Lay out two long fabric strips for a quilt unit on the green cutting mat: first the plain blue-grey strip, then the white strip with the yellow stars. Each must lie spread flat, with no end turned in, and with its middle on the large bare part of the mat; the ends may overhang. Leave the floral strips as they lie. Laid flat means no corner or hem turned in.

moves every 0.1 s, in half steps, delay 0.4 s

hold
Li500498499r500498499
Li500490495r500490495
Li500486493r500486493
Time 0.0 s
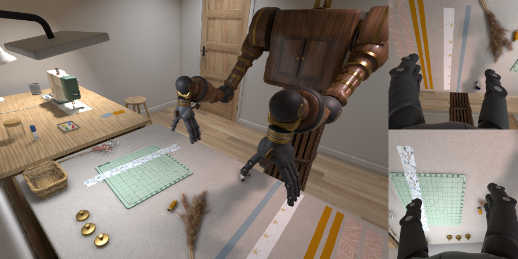C527 R492619475500600500575500434126t500425645i523574647m500574647r477574647e545589537 L557601370500600500425500566126t500576645i523426647m500426647r477426647e617566427

Li500480489r500480489
Li500485491r500485491
Li500487491r500487491
Li500491493r500491493
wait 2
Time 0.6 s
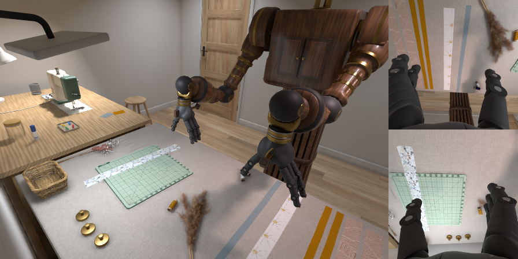C527 R492619475500600500575500434126t500425645i523574647m500574647r477574647e545589537 L557601370500600500425500566126t500576645i523406636m500426647r477406636e617566427

Ri500503499r500503499
Ri500511495r500511495
Ri500517491r500517491
Ri500521487r500521487
Ri500516489r500516489
Ri500511492r500511492
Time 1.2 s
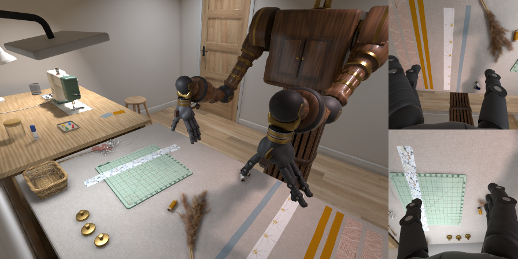C527 R492619475500600500575500434126t500425645i523577645m500574647r477577645e545589537 L557601370500600500425500566126t500576645i523399630m500426647r477399630e617566427

Ri500507495r500507495
Ri500505496r500505496
Rt500501500m500499500 Lt500499500m500501500
R502502491496508499500t500509500m500491500 L498504501500506500500t500491500m500509500
R506508478489518497500t500512500m500488500 L496510501498514501500t500488500m500512500
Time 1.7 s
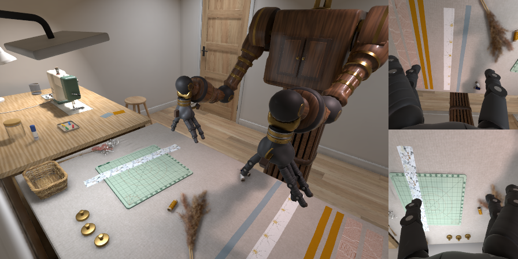C527 R492619475500600500575500434126t500424645i523600631m500574647r477600631e545589537 L557601370500600500425500566126t500576645i523399630m500426647r477399630e617566427

R508512469481528493500t500511500m500489500 L494516500498522501500t500489500m500511500
R511514464479534491500t500509499m500490499 L492518500498526501500t500491499m500511499
R511512459478538489500t500507499m500489499 L492520500498528501500t500493500m500511500
R513510457477540486500t500506500m500489500 L492522500500528500500t500494500m500511500
R513508457474542482500t500507500m500488500 L492524500500530500500t500494500m500512500
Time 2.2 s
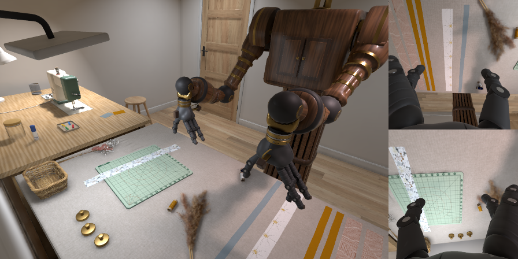C527 R493620471502600492566493425109t500435645i523600632m500562647r477600632e546589537 L556603370500600499432500574109t500565646i523399630m500438647r477399630e617566427

R515506456476544480500t500507500m500487500 L490524501498532501500t500493499m500512500
R515504456477546475500t500508500m500488500 L490526503498534501500t500492499m500512500
R514500454476546474500t500509500m500488500 L490528503498536501500t500492499m500512500
R513496457475546472500t500509500m500495500 L490528503498536501500t500491500m500505500
R513494459476546467500t500509500m500495500 L490528503498538501500t500491500m500505500
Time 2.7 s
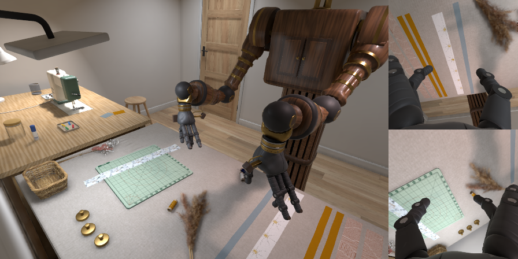C527 R497623458508595469530468410083t500444645i523600632m500545647r477600632e547590539 L553609370500600499456501590083t500555645i523399630m500455647r477399630e616566428

R510492462480546464500t500509500 L493528504498538501500t500490500
R508488462479546462500t500509500 L493528504498538501500t500491500
R507486465481544462500t500501500 L491530505498538501500t500499500m500503500
R506486469482544459500t500507499i500502499m500487497r500502499 L491528507498536501500t500492499i500501500m500515497r500501500
R505486472482542459500t500504500i500503497m500499500r500503497 L493528506498536501500t500496500i500499499m500501500r500499499
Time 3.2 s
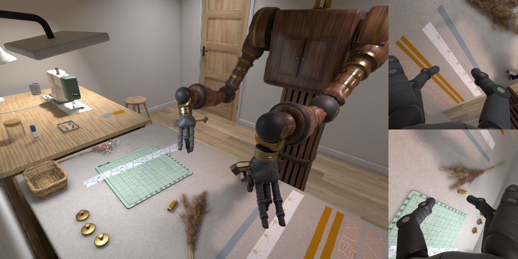C527 R500622446515582445477448418060t500456645i523600632m500534647r477600632e548590541 L551617371499600497490502599060t500544645i523399630m500466647r477399630e616566429

R503484474482538459500t500505500m500502501 L493528506498536501500t500495500m500497500
R500484477484536459500t500503500m500506501 L494526508498534501500i500496496m500493501r500496496
R497484480487534460500 L494526508498532499500
R495484483487532462500 L493526506498532499500
R496484485487530462500 L493522506498530501500i500496496r500496496
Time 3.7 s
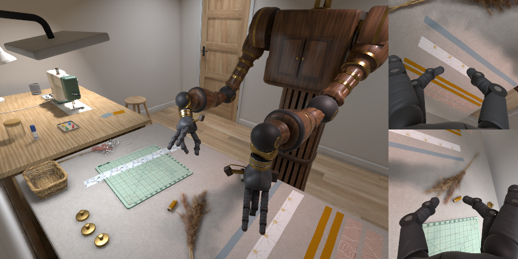C527 R501618437517564425429455446049t500463645i523602630m500530646r477602630e550591543 L548626372498600496525504597048t500536645i523400632m500471646r477400632e616566429

R494486487488526464500 L496520507498528501500i500496496r500496496
R493488490489524468500 L498520507498526501500
R493488491489522470500 L497516505498524501500
R494490493492518473500 L497514505500520500500
R495492495495512483500 L499510504500514500500
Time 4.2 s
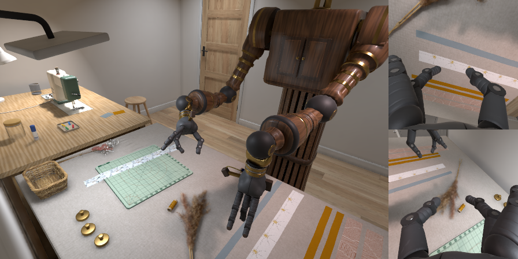C527 R500613432514549414405482475050t500465645i523603629m500533646r477603629e551592544 L547632374497600495553506585050t500535645i523400632m500468646r477400632e615566430

hold
hold
R502500501500500500500
hold
L500502500
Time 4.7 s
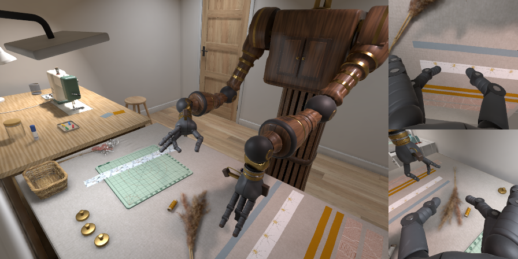C527 R498611430510541409401500489050t500465645i523603629m500533646r477603629e551592545 L546636375496600495565506575050t500535645i523400632m500468646r477400632e615567431

R500508500e500510500 L500510500e498508501
R500524500e500526500 L500524500e500526500
R500540500e500538500 L500540500e500538500
R500550500e502542499 L500550500e499540498
R500550500e502542499 L500550500e499538498
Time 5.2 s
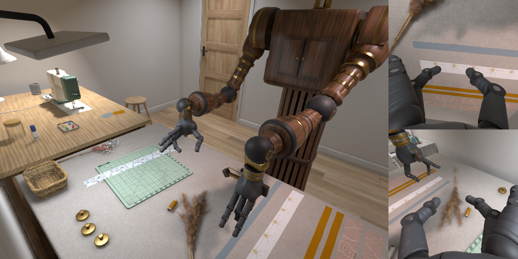C527 R498612430510541409401500489050t500465645i523603629m500533646r477603629e551593545 L546637375496600495565506576050t500535645i523400632m500468646r477400632e615567431

R500544500e500540500 L502542499e500540500
R500536500e500540500 L500534500e500540500
R500534500e500540500 L501536502e499540502
R501530502e499540502 L501532502e499540502
R500518500e497532503 L500518500e501534502
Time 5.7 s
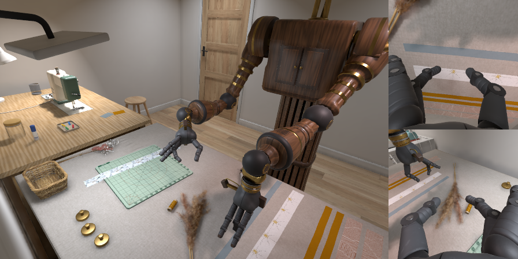C527 R498625430510541409401500489050t500465645i523603629m500533646r477603629e552604545 L546649375496600495565506576050t500535645i523400632m500468646r477400632e615578430

hold
hold
R502498501
hold
hold
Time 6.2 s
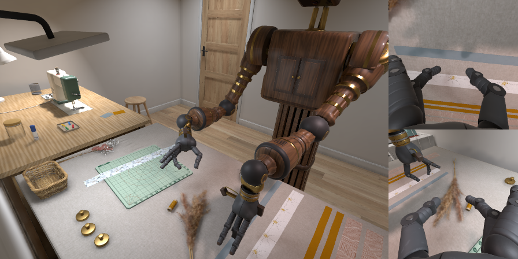C527 R498631430510541409401500489050t500465645i523603629m500533646r477603629e551612545 L546656375496600495565506576050t500535645i523400632m500468646r477400632e615587431

L502508506501500498500
L506518515503500497500
L507526525503502497500
L508532529505502496500
L508530529505500496500
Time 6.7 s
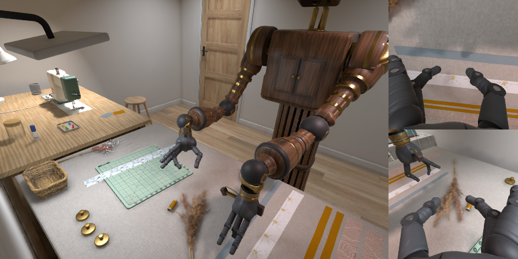C527 R498631430510541409401500489050t500465645i523603629m500533646r477603629e551612545 L546656376497600496565505576050t500535645i523400632m500468646r477400632e615587431

L509526524505500496500
L507518517503502497500
hold
hold
hold
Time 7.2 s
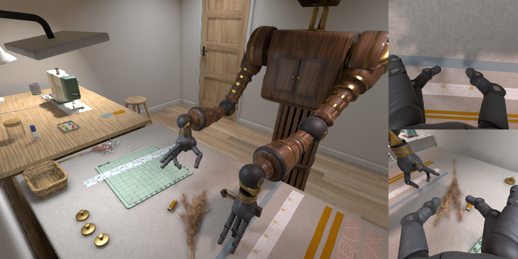C527 R498631430510541409401500489050t500465645i523603629m500533646r477603629e551612545 L549664383500600500566500575050t500535645i523400632m500468646r477400632e616589433

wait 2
L500500500
L501502502
hold
L500502500
L500502500
L500502500
L500502500
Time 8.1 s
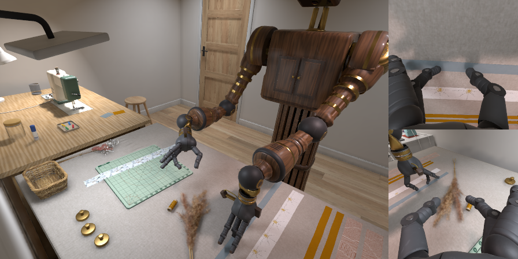C527 R498631430510541409401500489050t500465645i523603629m500533646r477603629e551612545 L549665384501600500566499575050t500535645i523400632m500468646r477400632e616589433

hold
hold
hold
L502502501
L501504502
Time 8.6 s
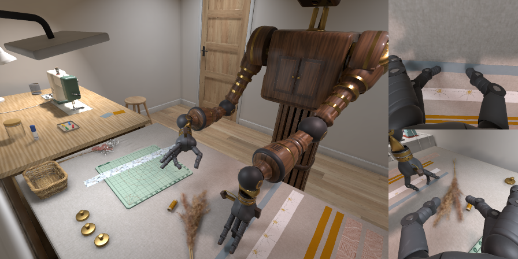C527 R498631430510541409401500489050t500465645i523603629m500533646r477603629e551612545 L549666384501600500566499575050t500535645i523400632m500468646r477400632e615588433

hold
hold
Lm500499501
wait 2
Lt500495500i500497497m500504500r500497497
L502504501m500505500
Lt500495500
Lt500495500m500505500
Lt500495500m500505500
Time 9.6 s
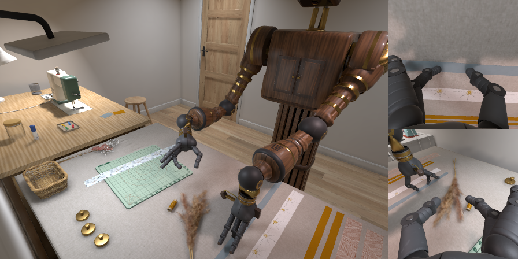C527 R498631430510541409401500489050t500465645i523603629m500533646r477603629e551612545 L549666384500600500566500575049t500535645i523400632m500468646r477400632e616588433

Lt500495500
Lt500495500m500505500
Lt500495500m500505500
Lt500495500
Lt500495500m500505500
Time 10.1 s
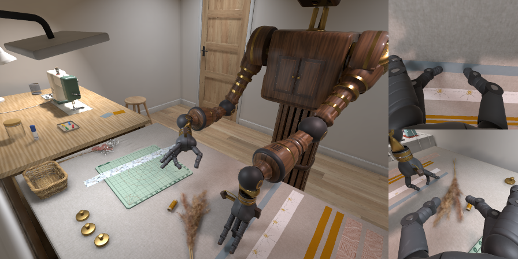C527 R498631430510541409401500489050t500465645i523603629m500533646r477603629e551612545 L549666384500600500566500575039t500529645i523401633m500472646r477401633e616588433

Lt500495500m500505500
L500504500t500495500
Lt500494500m500505500
Lt500494500m500505500
Lt500494499m500505500
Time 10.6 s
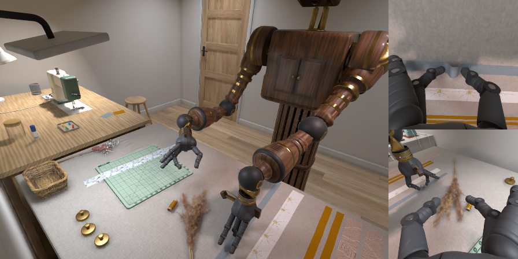C527 R498631430510541409401500489050t500465645i523603629m500533646r477603629e551612545 L549666384501600500566499575029t500524645i523401633m500477646r477401633e615588433

L500502500t500494499m500505500
Lt500494499m500505500
L500504500t500495500m500505500
Lt500495500m500505500
L502504501t500496500m500505500
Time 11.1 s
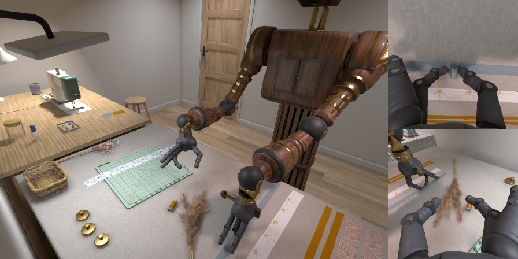C527 R498631430510541409401500489050t500465645i523603629m500533646r477603629e551612545 L549666384501600501566499575017t500519645i523401633m500484646r477401633e615588433

Lt500495500m500505500
Lt500495500m500505500
Lt500495500m500505500
Lt500495500m500505500
Lt500499500m500506500
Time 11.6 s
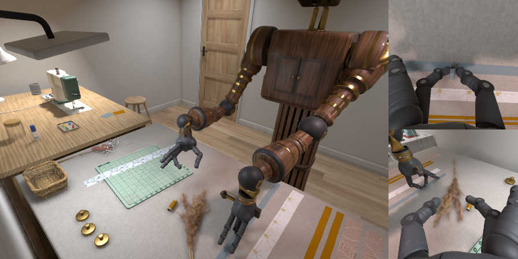C527 R498631430510541409401500489050t500465645i523603629m500533646r477603629e551612545 L549666384501600500566499575005t500513645i523401633m500490647r477401633e615588433

Lt500500499m500507499
Lt500494497i500497497m500508496r500497497
L502504501t500487495i500499499m500516492r500499499
Lt500481492i500502502m500523487r500503502
Li500505504m500524487r500505504
Li500506504m500524486r500505504
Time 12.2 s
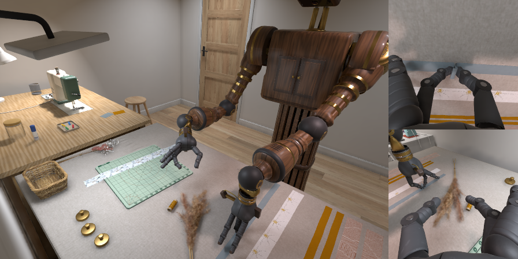C527 R498631430510541409401500489050t500465645i523603629m500533646r477603629e551612545 L549666383500600500566500575000t500512646i523401633m500495648r477401633e615588433

L500504500i500506504r500503502
Li500505503r500502501
Li500506504r500502501
Li500507504r500503502
L500500500500496500500r500505503
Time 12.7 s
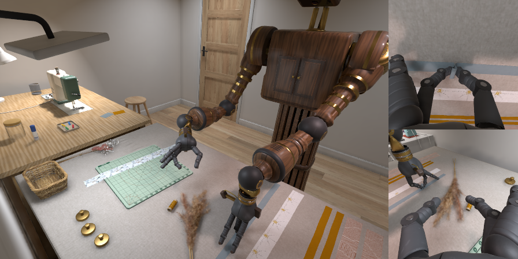C527 R498631430510541409401500489050t500465645i523603629m500533646r477603629e551612545 L549666384501600500566499575000t500510646i523408638m500494647r477409638e615588433

L499486498502484499500
L497468497504470499500i500503502
L496450495504456499500i500503502r500502501
L497440497504446499500i500503501r500502501
L497436497506436498500i500500499r500502501
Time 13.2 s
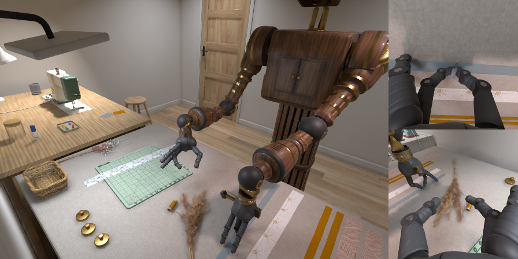C527 R498631430510541409401500489050t500465645i523603629m500533646r477603629e551612545 L549666384501600501564499577000t500510646i523416643m500494647r477414641e615588433

L499436496506428500500i500500499r500502501
L496434495507424502500i500502501r500502501
L495434497510422506500
L493430496511422509500r500502501
L491430496513422511500
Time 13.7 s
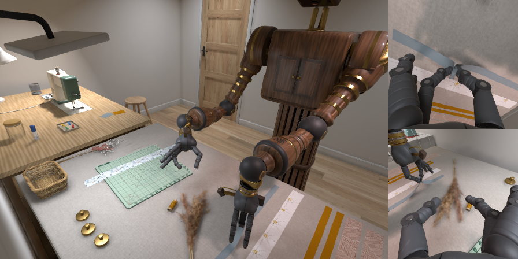C527 R498631430510541409401500489050t500465645i523603629m500533646r477603629e551612545 L548651383500600506520494598000t500510646i523420644m500494647r477417643e615588432

L485432498516426514500i500501500
L479432500517432518500
L469432502519438522500r500501500
L459430509520444526500
L449430516519454532500r500501500
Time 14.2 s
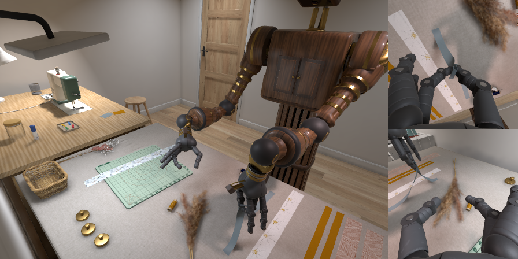C527 R498631430510541409401500489050t500465645i523603629m500533646r477603629e551612545 L545632382486598511450483585000t500510646i523422645m500494647r477419644e617589431

L444430522520462536500r500502501
L444432524523468537500
L447438525523474537500
L455446525522480535500
L463452523519486532500
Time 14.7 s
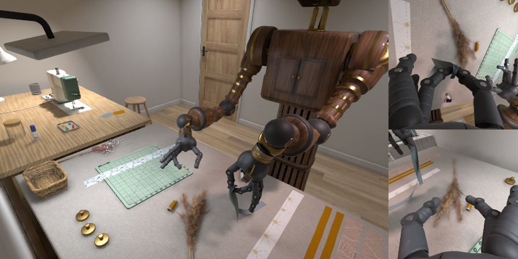C527 R498631430510541409401500489050t500465645i523603629m500533646r477603629e551612545 L534613384456589514423454544000t500510646i523423645m500494647r477421644e618590432

L472454518517490531500
L479456514516492527500
L488460510513494523500
L493462506510496522500
L499464502507496519500
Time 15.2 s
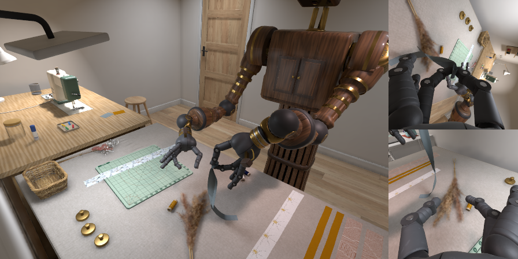C527 R498631430510541409401500489050t500465645i523603629m500533646r477603629e551612545 L520597391427566518436425517000t500510646i523422645m500494647r477422645e619593436

R502500499 L501462502504498515500
R507498494 L501460504504500513500
R513498486 L501454502503502512500
R519498480 L502448499501502512500
R523498477 L502442499499502513500
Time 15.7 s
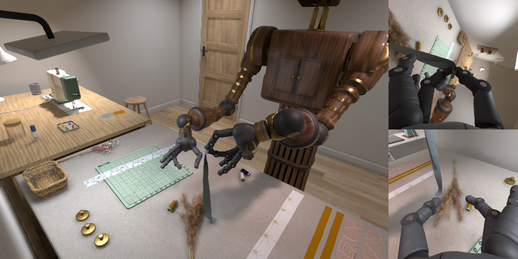C527 R498631430510541409401500489050t500465645i523603629m500533646r477603629e551612545 L518586393415548520452413505000t500510646i523422645m500494647r477422645e621595437

R525496477 L500434500497502511500
R523496477 L500430500496502509500
R521498478 L501430502496502509500
R519498478499500498500 L501436502496502509500
R518498483 L500448500496500507500
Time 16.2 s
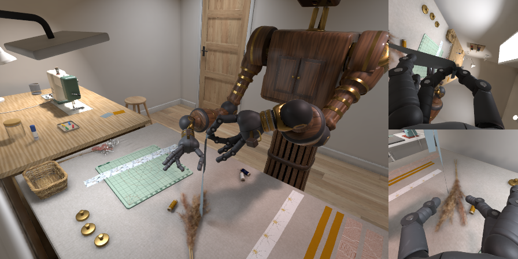C527 R503631425510541409401500489050t500465645i523603629m500533646r477603629e556613540 L518571393410538522462408505000t500510646i523422645m500494647r477422645e620593434

R513498488 L502460499497500505500
L501480502
R502500499 L501494502501500502500
hold
hold
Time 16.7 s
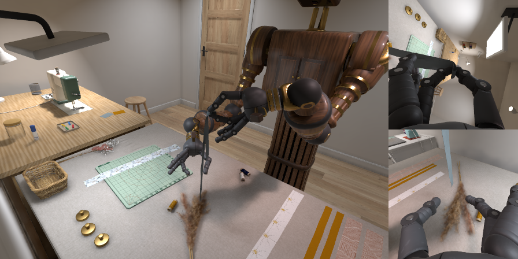C527 R508630419510541409401501489050t500465645i523603629m500533646r477603629e560614535 L517555393408532521469405509000t500510646i523422645m500494647r477422645e617588430

hold
hold
hold
hold
hold
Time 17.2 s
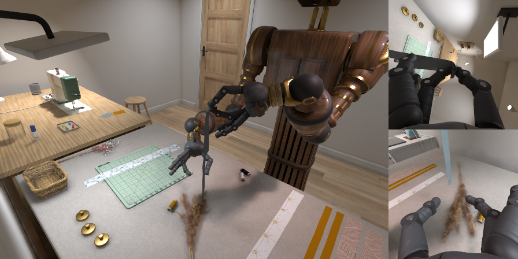C527 R508630419510541409401501489050t500465645i523603629m500533646r477603629e560614535 L518553393407531521470405508000t500510646i523422645m500494647r477422645e617588430

hold
hold
hold
hold
hold
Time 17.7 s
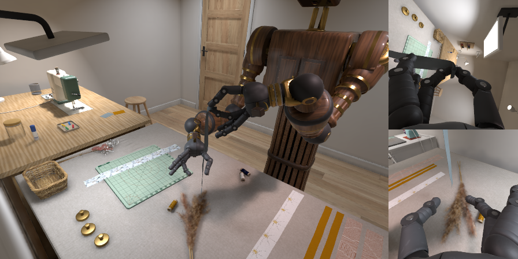C527 R508631419510541409401501489050t500465645i523603629m500533646r477603629e560614535 L518553393407531521470405508000t500510646i523422645m500494647r477422645e617588430

hold
hold
hold
hold
hold
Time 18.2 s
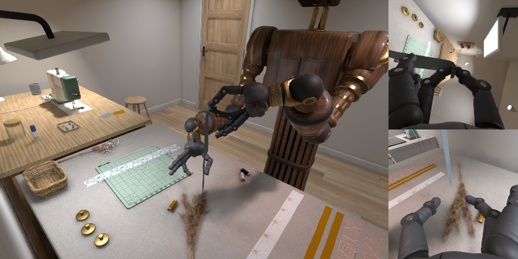C527 R508631419510541409401501489050t500465645i523603629m500533646r477603629e560614535 L518553393407531521470405508000t500510646i523422645m500494647r477422645e617588430

hold
hold
R509504487492508500500t500505500m500496500
R515508473483516499500t500507499i500498502m500490498r500498502
R523510462479520498500t500503500i500500501m500497500r500500501
R524510458477522498500t500509498i500498502m500489497r500498502
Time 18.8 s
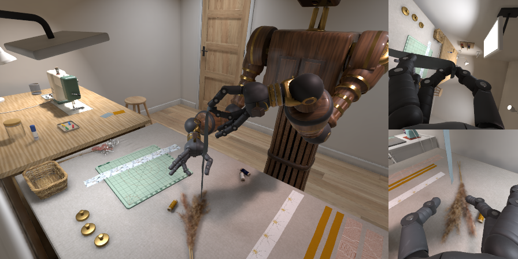C527 R508630419510541409401501489050t500465645i523603629m500533646r477603629e560614535 L518553393407531521470405508000t500510646i523422645m500494647r477422645e617588430

R520512459479524498500t500500501i500500499m500503501r500500499
R514510463481524499500t500499500m500503501
R507508467485520500500i500504497r500504497
R502506468490516503500i500504496r500504496
R498502469495510504500t500499500
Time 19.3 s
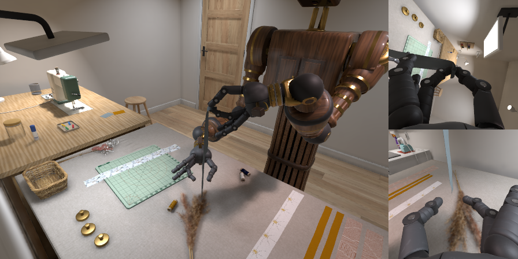C527 R512633410496525403400502505034t500472644i523601631m500524645r477601631e573617530 L518553393407531521470405508000t500510646i523422645m500494647r477422645e617588430

R496502472497506503500i500501499r500501499
R494502477
R495502483
R497500490
hold
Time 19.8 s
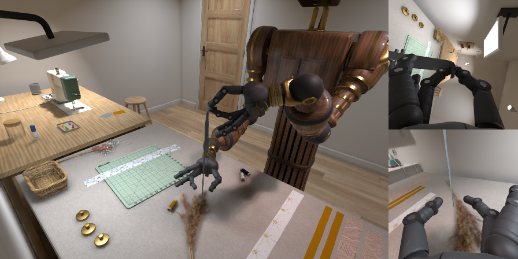C527 R513634401481514403402501519041t500469645i523602629m500528646r477602629e578615522 L518553393407531521470405508000t500510646i523422645m500494647r477422645e617588430

R501498502501500502500
hold
R500500500
hold
Rm500499500
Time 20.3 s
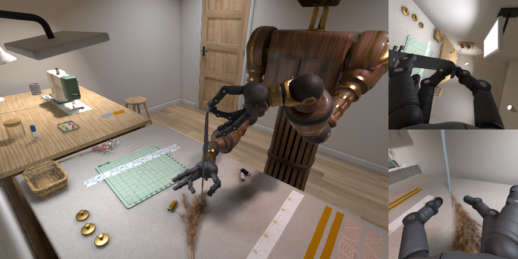C527 R512635398480514403402501520041t500469645i523602629m500528646r477602629e577615520 L518553393407531521470405508000t500510646i523422645m500494647r477422645e617588430

R502498499t500504500m500495500
R501498498
R501500496t500504500m500496500
R502500493t500504500m500496500
Rt500504500m500496500
